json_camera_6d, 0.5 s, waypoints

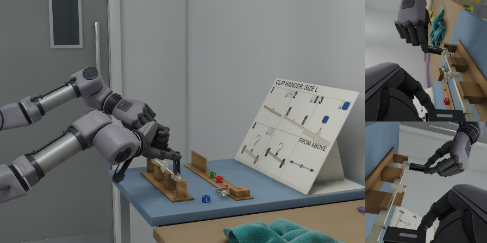R -21 81 1424, 86 30 42, -28 -42 86, 5, tips 15 31 124, 21 59 125, 5 44 68, -12 41 60, -27 38 54. L -87 47 1607, 69 66 31, -47 7 88, 5, tips 16 -32 125, 22 -59 125, 5 -44 68, -12 -41 60, -27 -39 55. Base. Camera 1263, 0 -98 -17
{"right": {"position": [-0.021, 0.081, 1.424], "rotation": [-0.437, 0.856, 0.275, -0.277, -0.419, 0.865], "gripper": 0.005, "thumb": [0.015, 0.031, 0.124], "index": [0.021, 0.059, 0.125], "middle": [0.005, 0.044, 0.068], "ring": [-0.012, 0.041, 0.060], "little": [-0.027, 0.038, 0.054]}, "left": {"position": [-0.087, 0.047, 1.607], "rotation": [-0.558, 0.752, -0.351, -0.466, 0.066, 0.882], "gripper": 0.005, "thumb": [0.016, -0.032, 0.125], "index": [0.022, -0.059, 0.125], "middle": [0.005, -0.044, 0.068], "ring": [-0.012, -0.041, 0.060], "little": [-0.027, -0.039, 0.055]}, "base": [0.000, 0.000, 0.000]}

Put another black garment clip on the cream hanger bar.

{"right": {"position": [-0.018, 0.081, 1.425], "rotation": [-0.478, 0.846, 0.237, -0.273, -0.400, 0.875], "gripper": 0.000, "thumb": [0.016, 0.036, 0.123], "index": [0.020, 0.055, 0.124], "middle": [0.005, 0.044, 0.068], "ring": [-0.012, 0.041, 0.061], "little": [-0.027, 0.038, 0.054]}, "left": {"position": [-0.084, 0.048, 1.610], "rotation": [-0.573, 0.736, -0.360, -0.489, 0.044, 0.871], "gripper": 0.000, "thumb": [0.016, -0.036, 0.123], "index": [0.022, -0.055, 0.124], "middle": [0.005, -0.044, 0.069], "ring": [-0.012, -0.041, 0.060], "little": [-0.027, -0.039, 0.055]}, "base": [0.000, 0.000, 0.000]}
